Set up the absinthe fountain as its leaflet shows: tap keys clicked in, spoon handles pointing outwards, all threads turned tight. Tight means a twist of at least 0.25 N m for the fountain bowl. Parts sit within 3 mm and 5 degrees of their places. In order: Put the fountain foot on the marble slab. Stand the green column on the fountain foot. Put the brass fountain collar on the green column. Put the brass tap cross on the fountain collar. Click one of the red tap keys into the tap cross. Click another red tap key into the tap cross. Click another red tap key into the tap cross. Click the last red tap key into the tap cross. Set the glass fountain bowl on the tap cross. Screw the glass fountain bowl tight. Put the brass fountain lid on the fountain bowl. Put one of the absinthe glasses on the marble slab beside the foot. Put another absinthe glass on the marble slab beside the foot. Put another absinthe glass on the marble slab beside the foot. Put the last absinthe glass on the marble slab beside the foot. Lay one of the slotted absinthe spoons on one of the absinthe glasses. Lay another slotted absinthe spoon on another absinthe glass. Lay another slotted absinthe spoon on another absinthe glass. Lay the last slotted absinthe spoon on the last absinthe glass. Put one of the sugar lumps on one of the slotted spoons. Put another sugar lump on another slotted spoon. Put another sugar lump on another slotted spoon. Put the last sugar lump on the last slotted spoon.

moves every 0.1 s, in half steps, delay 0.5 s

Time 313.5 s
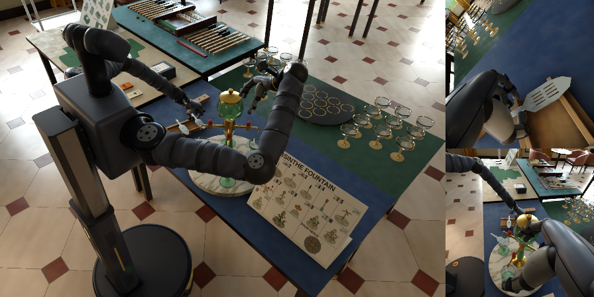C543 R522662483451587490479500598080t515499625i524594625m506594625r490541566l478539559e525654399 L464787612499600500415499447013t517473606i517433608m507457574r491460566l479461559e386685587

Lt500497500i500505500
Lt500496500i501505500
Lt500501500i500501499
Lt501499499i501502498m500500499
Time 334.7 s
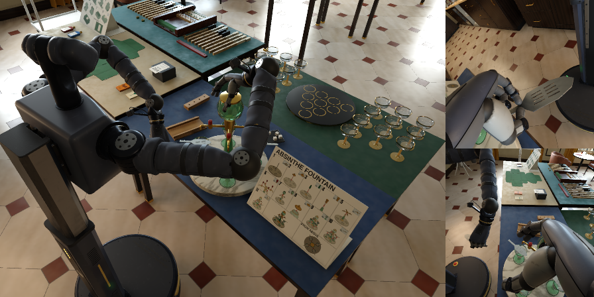C543 R498661485453587482464500593080t515499625i524594625m506594625r490541566l478539559e515654403 L432740491493600499477499597000t517465606i519446608m506456567r490459560l479460554e377653561

L499496490e506510495
L500498502e500502500
Le500502500
hold
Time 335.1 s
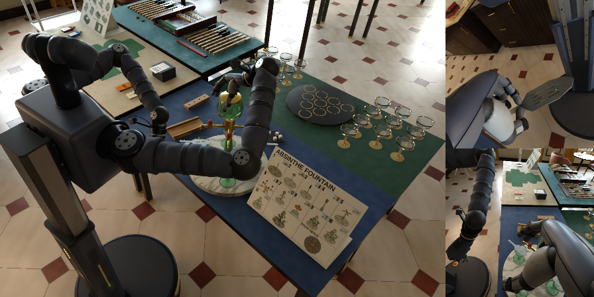C543 R499662485453587482464500593080t515499625i524594625m506594625r490541566l478539559e515654403 L432737469492600502508499600000t517465606i519446608m506456567r490459560l479460554e395656550

hold
B503500495
B508500485
B515500474
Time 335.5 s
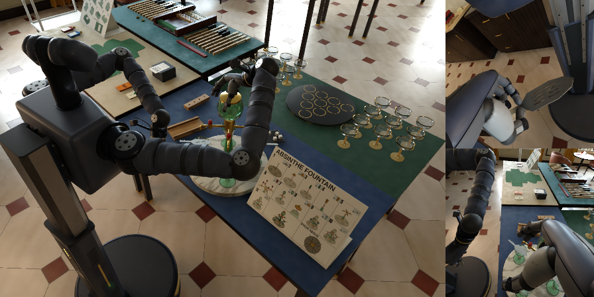C543 R498661485453587482464500593080t515499625i524594625m506594625r490541566l478539559e515655403 L431737466492600501512500599000t517465606i519446608m506456567r490459560l479460554e398659548

B521499464
R506502499 B526499454
B530499446
B535498440
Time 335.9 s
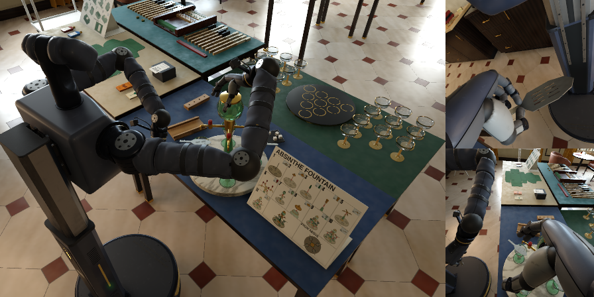C543 R499661484453587482465500594080t515499625i524594625m506594625r490541566l478539559e515654402 L432737466492600501513500599000t517465606i519446608m506456567r490459560l479460554e399659548

L500500498 B539498432
R502500500 B542497427
B543497423
B545497421
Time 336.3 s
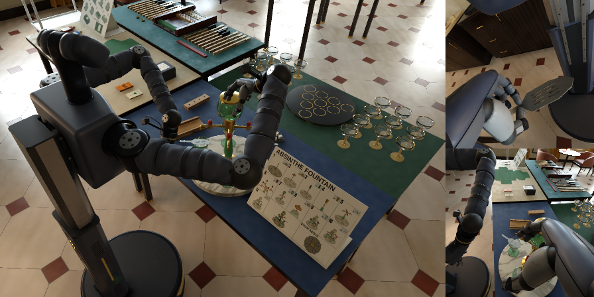C543 R510661477451587488476500597080t515499625i524594625m506594625r490541566l478539559e516654395 L441737467492600502525500597000t517465606i519446608m506456567r490459560l479460554e415659552

R500500496 B546497421
B545496420
B544496422
B542497428
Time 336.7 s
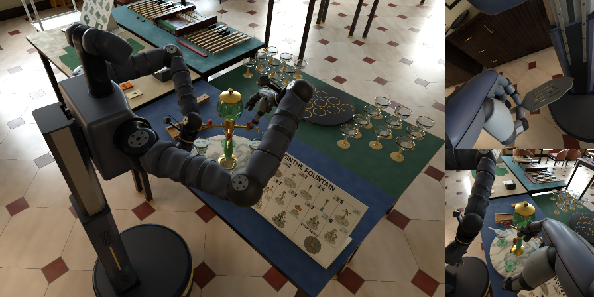C543 R526661462450587498497500600080t515499625i524594625m506594625r490541566l478539559e515654381 L457737467493600503545500590000t517465606i519446608m506456567r490459560l479460554e448659554

B539497434
B536497438
B532498445
B527498455
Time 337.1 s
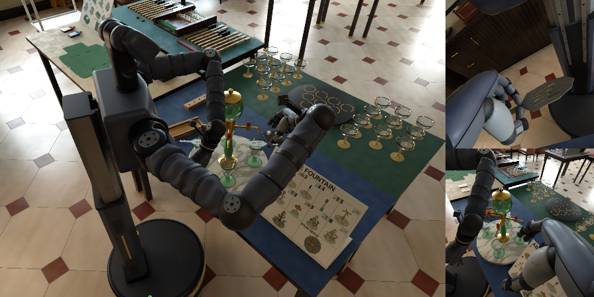C543 R541661440451587511521500598080t515499625i524594625m506594625r490541566l478539559e510654364 L475737461494600505565500576000t517465606i519446608m506456567r490459560l479460554e487659549

R498498502 B521499463
B516499473
R496498504 B510499482
L498498504
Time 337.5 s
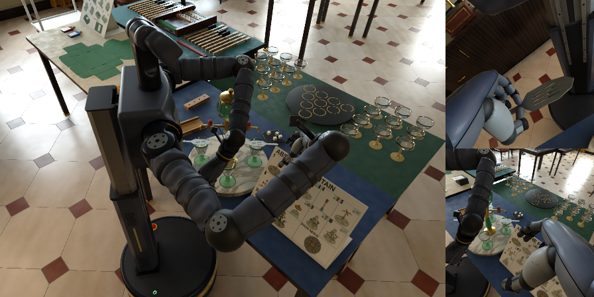C543 R549662419454587520540500592080t515499625i524594625m506594625r490541566l478539559e503654351 L489737454495600506579500562000t517465606i519446608m506456567r490459560l479460554e519659536

hold
R496498502
hold
Lt501499500m500500501r500500501l500500501
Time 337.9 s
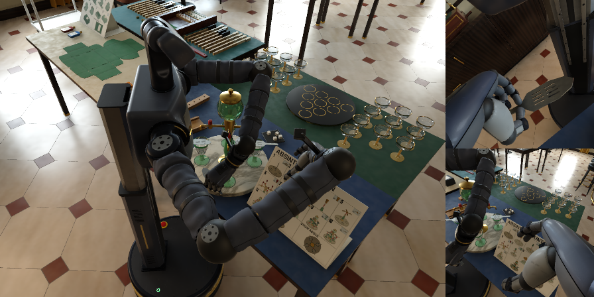C543 R552662408457586525549500587080t515499625i524594625m506594625r490541566l478539559e498654344 L495737449495600507585500553000t517465606i519446608m506456567r490459560l479460554e537659526

hold
hold
hold
hold
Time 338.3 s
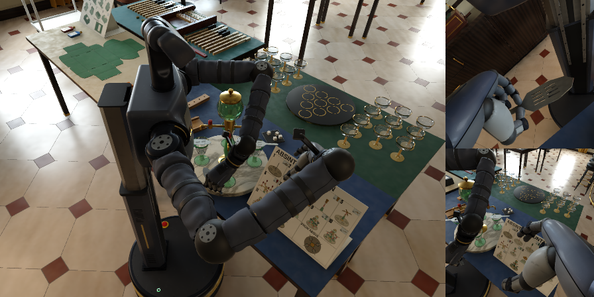C543 R551661409457587525549500587080t515499625i524594625m506594625r490541566l478539559e498654344 L495737449496600507585500553000t517465606i519446608m506456567r490459560l479460554e537659526

L507506523500510502500
L515514547498522502500
L526522572498532504500e501524548
L530528587498540504500
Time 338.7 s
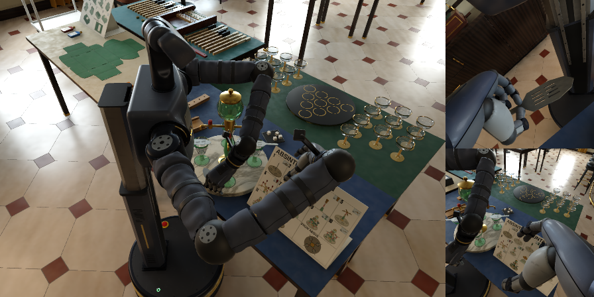C543 R552661408457587525550500587080t515499625i524594625m506594625r490541566l478539559e498654344 L495737449496600507585500553000t517466606i519446608m506456568r490458561l478460555e537659526

L532530595498544504500
L532530593500546504500e495518543
L529530583500540504500t500498499i501504498m500500499r500500499l501500499e494512535
L523532568502534504500t500497499m500500498r500500498e495514527
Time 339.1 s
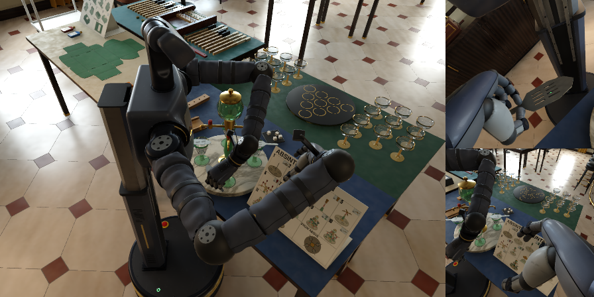C543 R551661408457587525550500587080t515499625i524594625m506594625r490541566l478539559e498654344 L497739455495600506590502543000t518466606i519446608m506456568r490458561l478460555e538661530

L515536543502522502500i501504497l500499498e497518510
L506534517e500516496
L500520504r500499499
Lt500498499i500503498
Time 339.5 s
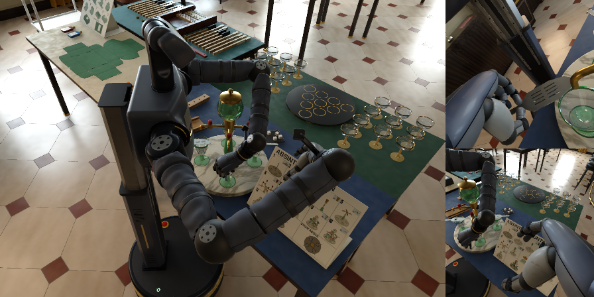C543 R551661408457587525550500587080t515499625i524594625m506594625r490541566l478539559e498654344 L504745475494600507599505513000t518466606i519446608m506456568r490458561l478460555e537666541

L500500500r500500501l501501501
Lm500500501
hold
L500506502502500498500
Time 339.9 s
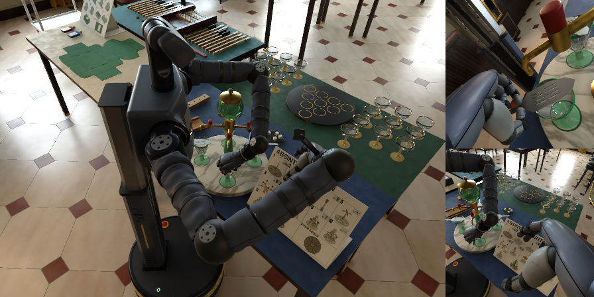C543 R552661408457587525550500587080t515499625i524594625m506594625r490541566l478539559e498654344 L507752483493599508600507500000t517466607i519446608m506456566r490458559l478459553e536670545

L502512502502498496500e497516508
L500516502e495524511
L500514502t500499500i500502499m500500501r500500501l500500501e495524509
L500510500i500501500r500500501l500500501
Lt500501500i500499500m500500499r500500499l500500499
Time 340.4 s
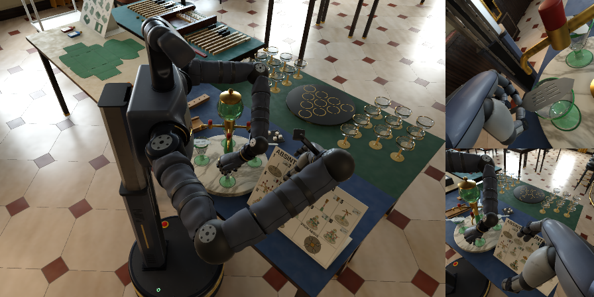C543 R551661408457587525550500587080t515499625i524594625m506594625r490541566l478539559e498654344 L507753483494599508600506500000t517466607i519446608m506456567r490458559l479460554e536670544

L498502500t500503500i500498500m500500499r500500499l500500499
Lt500504500i499496499
Lt500505501i499495500
L500500500t500507501i499490500m500500502r500500502l501501502
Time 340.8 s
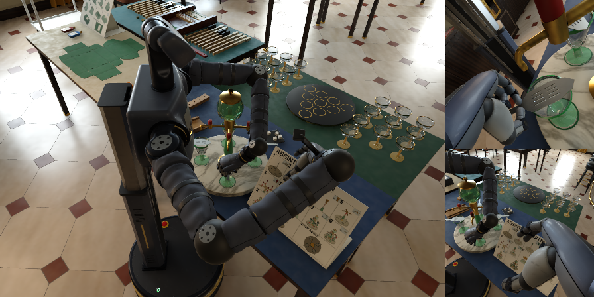C543 R551661408457587525550500587080t515499625i524594625m506594625r490541566l478539559e498654344 L507756483495600509600504501000t517466607i519446608m506456567r490458560l479460554e535674546

Lt500503500l501501504
L500498500m500500506
L500488498m500500506r500500502l500500504
L502476498r500500502l500500502
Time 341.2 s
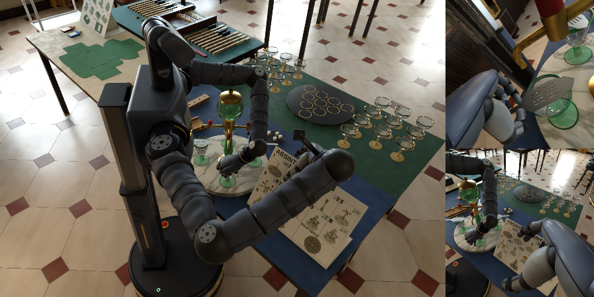C543 R551661408457587525550500587080t515499625i524594625m506594625r490541566l478539559e498654344 L507756483496600509600504501003t517468606i519444608m506456567r490458559l478460554e535675546

L502462498r500500502l500500502
L502454498r500500502
L502468498
L500488500
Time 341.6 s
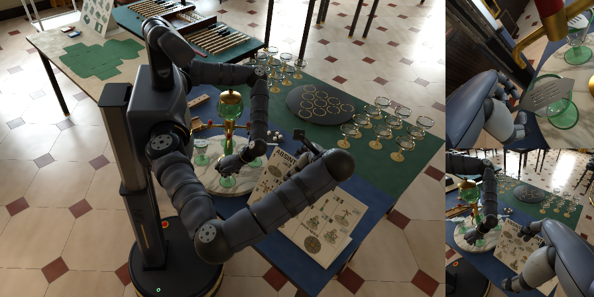C543 R551661408457587525550500587080t515499625i524594625m506594625r490541566l478539559e498654344 L507756483495600509600504501013t517473607i518434608m506457571r490458562l479461557e535675546

Lr500501501
hold
Lr500501501
Rt500499500i499502500m500494499
